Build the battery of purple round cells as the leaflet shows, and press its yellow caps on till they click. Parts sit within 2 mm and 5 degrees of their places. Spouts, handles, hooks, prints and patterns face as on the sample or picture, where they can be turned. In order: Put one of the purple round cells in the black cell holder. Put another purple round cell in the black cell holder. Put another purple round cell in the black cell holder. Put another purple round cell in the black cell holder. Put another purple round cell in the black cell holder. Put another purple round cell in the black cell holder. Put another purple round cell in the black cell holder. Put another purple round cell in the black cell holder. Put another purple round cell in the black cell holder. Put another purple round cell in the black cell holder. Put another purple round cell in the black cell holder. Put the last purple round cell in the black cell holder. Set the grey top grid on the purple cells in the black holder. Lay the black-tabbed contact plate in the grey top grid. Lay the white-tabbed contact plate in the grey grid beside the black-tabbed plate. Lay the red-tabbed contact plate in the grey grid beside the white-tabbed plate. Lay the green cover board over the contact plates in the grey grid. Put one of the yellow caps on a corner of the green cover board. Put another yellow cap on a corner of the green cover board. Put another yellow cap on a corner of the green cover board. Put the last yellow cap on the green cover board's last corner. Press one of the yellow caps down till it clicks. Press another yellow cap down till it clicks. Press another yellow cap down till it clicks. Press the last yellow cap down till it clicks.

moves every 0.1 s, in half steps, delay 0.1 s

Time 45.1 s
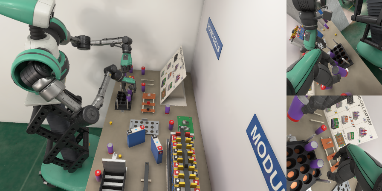C541 R487721509515596478584499554024t515520624i515574626m507543573r490541564l479540557e437689427 L474710551500600501506499600015t515476624i516437625m507454563r490457556l478458551e400676595

R540496444500462500500 L505490405
R536500449501462502500 L502516425
R536502452501464502500r500499501 L501532459
R537502450500464500500 L499532486
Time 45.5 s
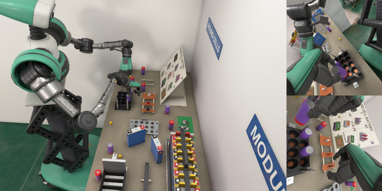C541 R495720499520596483567499575024t515520624i515574626m507544574r490541565l479539559e438684412 L475709534500600501506499600015t515476624i516437625m507454563r490457556l478458551e406679588

R538504448500464500500 L499520498
R538506445500462500500
R541510442500462500500
R541512445500468500500
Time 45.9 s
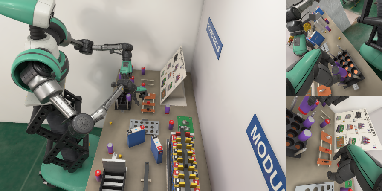C541 R502721490524596488548499588024t515520624i515574626m507544574r490540566l479539559e438677401 L475713534500600501506499600015t515476624i516437625m507454563r490457556l478458551e405680587

R533516454501478502500
R522512470500488500500
hold
hold
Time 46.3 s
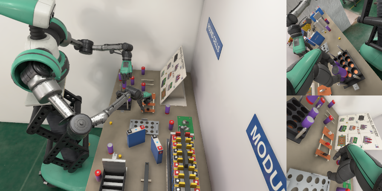C541 R510724480526596493532499595024t515520624i515574626m507544574r490540566l479539559e438673396 L475713533500600501506499600015t515476624i516437625m507454563r490457556l478458551e405680587

hold
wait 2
R497502500
hold
R498502501
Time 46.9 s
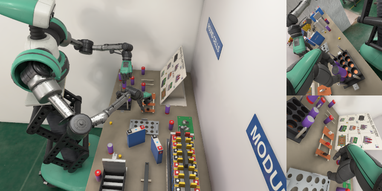C541 R509724480526596493532499595024t515520624i515574626m507544574r490540566l479539559e438673396 L475713534500600501506499600015t515476624i516437625m507454563r490457556l478458551e405680587

hold
hold
L502500496499500498500t503481495
L504504495
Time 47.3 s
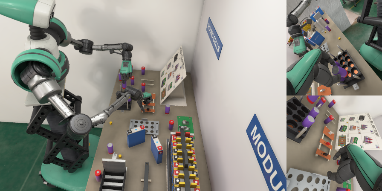C541 R509724480526596492532499595024t515520624i515574626m507544574r490540566l479539559e438673396 L475713534500600501506499600015t515476624i516437625m507454563r490457556l478458551e405680587

L502516496499500498500
L502530499
L500540500
L500544500
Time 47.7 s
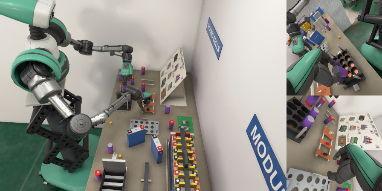C541 R509724480526596492532499595024t515520624i515574626m507544574r490540566l479539559e438673396 L476717533501600500506500600015t517476624i516437625m507454563r490457556l478458551e405681586

L499544498
L500544500
L498542501
L498536501
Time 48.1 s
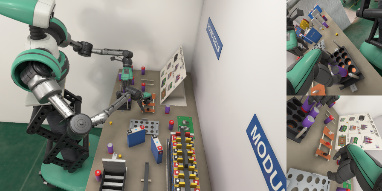C541 R509724480526596492532499595024t515520624i515574626m507544574r490540566l479539559e438673396 L476727533501600500506500600015t517476624i516437625m507454563r490457556l478458551e403684585

L499520498
hold
hold
L500498500
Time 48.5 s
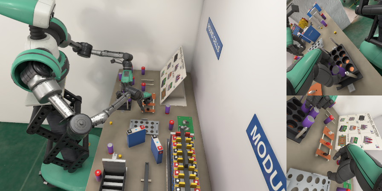C541 R509724480526596492532499595024t515520624i515574626m507544574r490540566l479539559e438673396 L476731533501600500506500600015t517476624i516437625m507454563r490457556l478458551e403685584

hold
Re491516507
Re481538518
Re474552528
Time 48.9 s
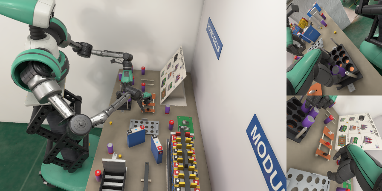C541 R509724481526596493532499595024t515520624i515574626m507544574r490540566l479539559e437674396 L476731533501600500506500600015t517476624i516437625m507454563r490457556l478458551e403685584

Re470556533
R500498500500500500500e468554540
Re467554546 Lt500481495
Re469550552
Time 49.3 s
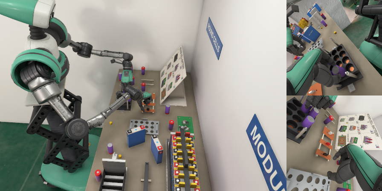C541 R509724481525596493532498595024t515520624i515574626m507544574r490540566l479539559e432685403 L476731533501600500506500600015t517476624i516437625m507454563r490457556l478458551e403685584

Re471546553
R499500498
hold
hold
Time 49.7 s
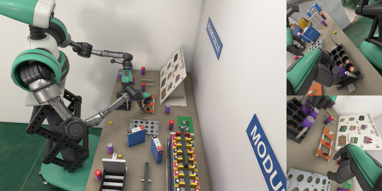C541 R509724480525596493532498595024t515520624i515574626m507544574r490540566l479539559e426693412 L476731533501600500506500600015t516476624i516437625m507454563r490457556l478458551e403685584

hold
R489488486t500496500i500503500 L500500500t501488497i501512497
R474478467500500503500t500495500i500505500e479500473 Lt500497499i500503499
R455478439502500506500 Lt500501500i500499500
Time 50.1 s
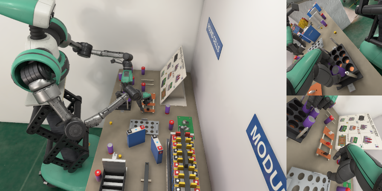C541 R508723478526596493532499595027t515518624i515576626m507544574r490540566l479539559e425693411 L476731533501600500506500600015t516476624i515436626m507454562r490457556l478458551e403685584

R442484419502500509500 Lt500501500
R433490408503500510500 L499496498t500502500i500498500
R431492405503500513500 L499492498t500502500i500498500
R432496403504500515500e430474430 L498476501t500506500i500491500m500501503r500501502l500501501
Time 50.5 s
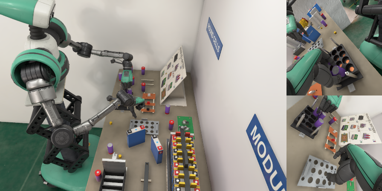C541 R496720462520598495532499595031t515515624i515579626m507544574r490540566l479539559e416692398 L476731533501600500506500600019t516478624i515434626m507454562r490457556l478458551e403685584

R432496403504498515500e426472438 L498460507t500510500i500487500m500501506r500500504l500501504
R431496405504498515500e424470445 L493450531500488500500t500508500r500501504l500501503
R431496405504500515500e423468453 L487454555500474500500t500503500m499500506r500503504l501501505
R431500405504500515500e422472465 L484470571500464500500t500499500m499500505r500502504l500500503
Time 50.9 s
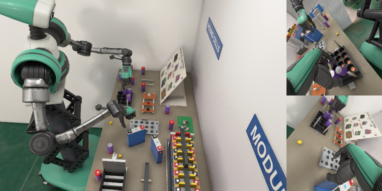C541 R482719443511599498532499595031t515515624i515579626m507544574r490540566l479539559e400686385 L475723537501600500501500600033t515487624i515422626m507456568r490458560l478460554e402683587

R431502405503500513500e422478477 L483486569500462500500m500501505r500502504l500500503
R432512406501500512500e423484489 L485496565498460501500m500501503r500500502l500500502
R437520412501500512500e430488499 L486500559498460501500r500500502
R454532434 L487502558500460500500
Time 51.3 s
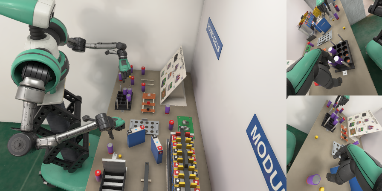C541 R468720424503600500532499595031t515515624i515579626m507544574r490540566l479539559e384682380 L472720550501600500474500597032t516486624i515421626m506457574r490460564l478460558e390681596

R474536460499500506500 L486504557500460500500r500500502e445478533
R488526481 L487506558500460500500l501501501
L487508558501460502500
L487506558500458500500
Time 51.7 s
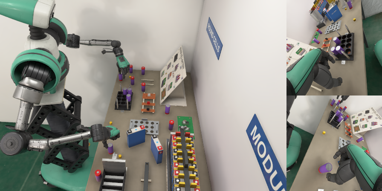C541 R463725416500600500532500595031t515515624i515579626m507544574r490540566l479539559e376681381 L469720562501600500448500585032t516486624i515421626m506457574r490460566l479461559e379677602

L486508559500458500500
L485510565500460500500
L484512568500462500500
L485516562500468500500
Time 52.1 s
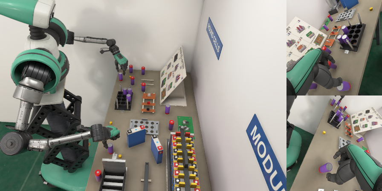C541 R462725416500600500532500595031t515515624i515579626m507544574r490540566l479539559e376681381 L466722575501600501426500567032t516486624i515421626m506457574r490460566l479461560e368672606

L488518550501478502500
L493512531501490502500
L499504511500496500500
hold
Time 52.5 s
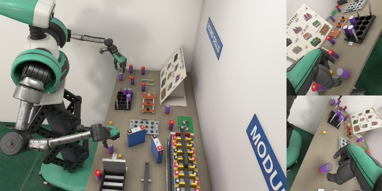C541 R462725416500600500532500595031t515515624i515579626m507544574r490540566l479539559e376681381 L464725583501600501417500556032t516486624i515421626m506457574r490460566l479461560e362668608

L499500498
hold
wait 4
R502498499
hold
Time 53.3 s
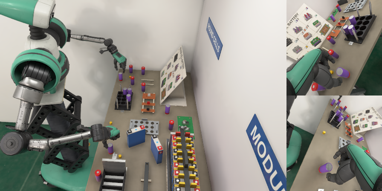C541 R463725416500600500532500595031t515515624i515579626m507544574r490540566l479539559e376681381 L463725583501600501417500556032t516486624i515421626m506457574r490460566l479461560e362667608

hold
hold
R500516500t500506500i500495500
R500530500
R499538498502500499500t500506500i500495500
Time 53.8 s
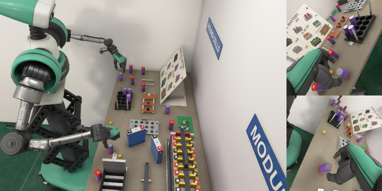C541 R463726416500600500532500595030t515516624i515578626m507544574r490540566l479539559e377681381 L463725583501600501417500556032t516486624i515421626m506457574r490460566l479461560e362667608

R500534497t500504500i500494500
R499522498t500504500i500494500
Rt500504500i500494500
Rt500504500i500494500
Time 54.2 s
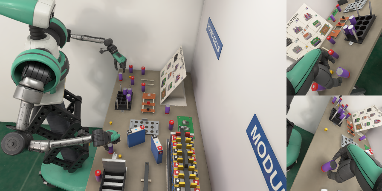C541 R463733416500600501532499595020t515522624i516571626m507544574r490540566l479539559e376683382 L463725583501600501417500556032t516486624i515421626m506457574r490460566l479461560e362667608

Rt500504500i500494500
Rt500504500i500499500
Rt500506499i500493498
Rt501512497i502487496m500500497r500500497l500500498
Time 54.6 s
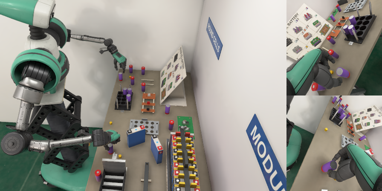C541 R463733416500600500532499595015t515525625i515567626m507544574r490540566l479539559e376683382 L463725583501600501417500556032t516486624i515421626m506457574r490460566l479461560e362667608

Rt501517495i502481494
R501498502m500500497r500500497l501500497
R502484509t501517495i502481494m500500497r500500497
R503468523i503482494m500500497r500500497l501501498
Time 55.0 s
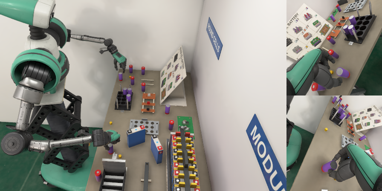C541 R463733416500600501532499595013t515526624i515565625m507544571r490540563l479540557e376683382 L463725583501600501417500556032t516486624i515421626m506457574r490460566l479461560e362667608

R507458551t502518495m500500497r500500497l500500498
R509458579
R512460597m500500497r500500497l500500498
R513464604
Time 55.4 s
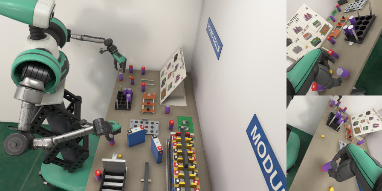C541 R464725428500600500532500595013t515526624i515565625m507544567r490540560l479540554e379683382 L463725583501600501417500556032t516486624i515421626m506457574r490460566l479461560e362667608

R512466607
R512468607m500500497r499501499l500501498
R512468607e565526528
R512470607
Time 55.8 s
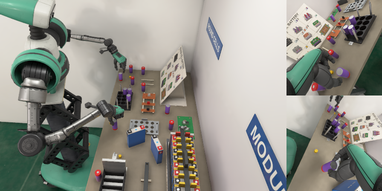C541 R467719450500600500532500595013t515526624i515565625m507544564r490540558l479541552e390685383 L463725583501600501417500556032t516486624i515421626m506457574r490460566l479461560e362667608

R511468608t501518495m500501499r500501499l500501499
R512470607
R512468607
R512470607r500502499e567530577
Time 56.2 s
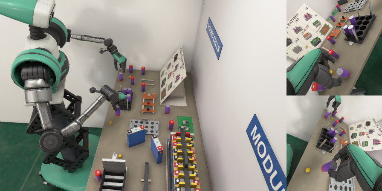C541 R469713472500600500532500595014t515526624i515565625m507545562r490541557l478542551e405691392 L463725583501600501417500556032t516486624i515421626m506457574r490460566l479461560e362667608

R511470608
R511470608
R512474607
R512482607
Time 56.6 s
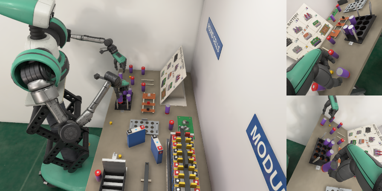C541 R471707494500600500532500595014t515526624i515565625m507545562r490543556l478542551e419696408 L464725583501600501417500556032t516486624i515421626m506457574r490460566l479461560e362667608

R512500603
R511518593
R508536562
R503540530
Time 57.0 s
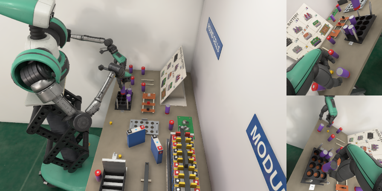C541 R474708514500600500532500595014t515526624i515565625m507545562r490543556l478542551e428696425 L464725583501600501417500556032t516486624i515421626m506457574r490460566l479461560e362667608

R501530507
hold
hold
hold
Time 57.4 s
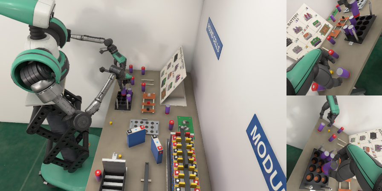C541 R474713516500600500532500595014t514526624i515565625m507545562r490543556l478542551e427697427 L463725583501600501417500556032t516486624i515421626m506457574r490460566l479461560e362667608

R498500501 L500514500t500497500i500503500
R497504500502500499500 L500528500501500502500t500495500i500505500
R497516500 L498536501i500506500
R499530498 L498534501t500496500i500506500
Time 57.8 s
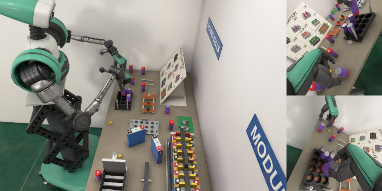C541 R473714516501600501532499595014t514526624i515565625m507545562r490543556l478542551e427697427 L463729583500600501417500556027t516483624i515424626m506457574r490460566l479461560e362669608

R500540500 L498522501t500496500i500506500
R500544500 L500508500t500496500i500506500
R500544500 Lt500496500i500507500
R497544500 Lt499496500i500507500
